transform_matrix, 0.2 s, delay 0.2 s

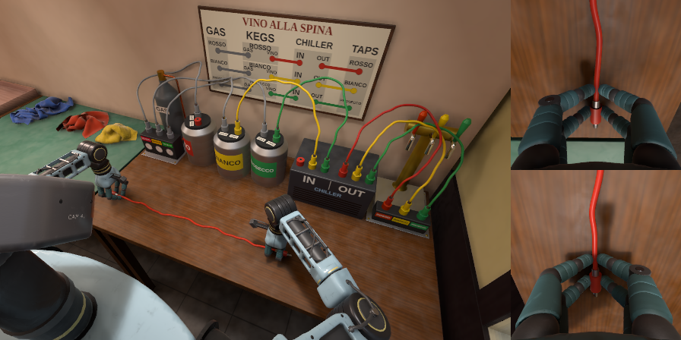R 468 -158 17, 0 0 -100, 100 2 0, 4, tips 18 -11 129, 19 9 130, -19 13 131, -19 -14 131. L 464 503 17, 0 0 -100, -100 -1 0, 3, tips 19 11 128, 19 -9 127, -19 -13 129, -19 13 129. Base. Camera 48 -255 806, 66 27 -70, 37 -93 -1
right matrix: -0.022 1.000 0.004 0.468 1.000 0.022 0.001 -0.158 0.001 0.004 -1.000 0.017; gripper: 0.004; thumb: 0.018 -0.011 0.129; index: 0.019 0.009 0.130; middle: -0.019 0.013 0.131; ring: -0.019 -0.014 0.131
left matrix: 0.005 -1.000 0.001 0.464 -1.000 -0.005 -0.003 0.503 0.003 -0.001 -1.000 0.017; gripper: 0.003; thumb: 0.019 0.011 0.128; index: 0.019 -0.009 0.127; middle: -0.019 -0.013 0.129; ring: -0.019 0.013 0.129
base: 0.000 0.000 0.000

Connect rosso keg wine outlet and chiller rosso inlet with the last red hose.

right matrix: -0.023 1.000 0.005 0.467 1.000 0.023 0.001 -0.157 0.001 0.005 -1.000 0.062; gripper: 0.000; thumb: 0.018 0.009 0.118; index: 0.019 -0.023 0.109; middle: -0.019 -0.023 0.108; ring: -0.019 0.022 0.108
left matrix: 0.005 -1.000 0.001 0.463 -1.000 -0.005 -0.003 0.503 0.003 -0.001 -1.000 0.062; gripper: 0.000; thumb: 0.019 -0.007 0.119; index: 0.019 0.018 0.110; middle: -0.019 0.018 0.111; ring: -0.019 -0.019 0.109
